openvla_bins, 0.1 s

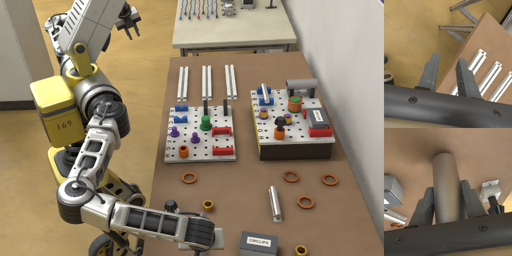R 29 312 1076, 6 39 92, -100 3 5, 39. L -260 -417 1793, 21 54 81, 90 -43 6, 26. Base. Camera 976, -6 -79 -61

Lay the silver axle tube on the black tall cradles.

130 113 135 119 121 123 66 128 128 128 128 128 128 61 128 128 128
